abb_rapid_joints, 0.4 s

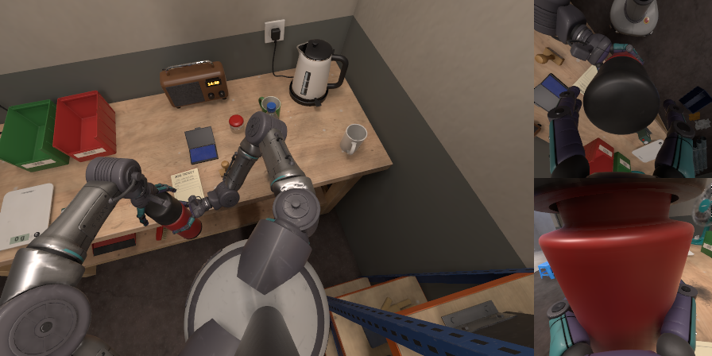R joints 81 49 46 116 -86 45 62, 326 -54 1006, 55 83 -2, 83 -55 0, 61, tips 0 -38 95, 8 35 97, -8 35 97. L joints 129 -10 58 75 140 71 157, 321 -63 1118, 0 0 -100, -5 100 0, 83, tips 0 49 96, 8 -49 96, -8 -49 97. Torso joints 427. Camera 11 -52 1643, 21 -36 -91, -86 -50 0
T_ROB_R: MoveAbsJ [80.9,48.6,46.5,115.8,-86.0,45.5,61.6], vmax, fine, tool0;
T_ROB_R: g_MoveTo 61.0;
T_ROB_R: Set_thumb [0.0,-37.6,95.3];
T_ROB_R: Set_index [7.6,34.7,96.7];
T_ROB_R: Set_middle [-7.6,34.7,96.8];
T_ROB_L: MoveAbsJ [128.7,-9.7,57.7,74.8,140.1,71.0,156.6], vmax, fine, tool0;
T_ROB_L: g_MoveTo 83.2;
T_ROB_L: Set_thumb [0.0,48.6,95.7];
T_ROB_L: Set_index [7.6,-48.6,96.5];
T_ROB_L: Set_middle [-7.6,-48.7,96.9];
Set_torso [427.2];

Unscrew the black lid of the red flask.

T_ROB_R: MoveAbsJ [81.1,48.8,46.5,116.1,-85.7,45.2,61.4], vmax, fine, tool0;
T_ROB_R: g_MoveTo 45.6;
T_ROB_R: Set_thumb [0.0,4.6,84.2];
T_ROB_R: Set_index [7.6,2.7,91.1];
T_ROB_R: Set_middle [-7.6,2.5,91.1];
T_ROB_L: MoveAbsJ [126.3,-7.4,66.8,71.6,133.2,79.7,118.6], vmax, fine, tool0;
T_ROB_L: Set_thumb [0.0,48.7,95.7];
T_ROB_L: Set_index [7.6,-49.6,96.6];
T_ROB_L: Set_middle [-7.6,-48.8,97.0];
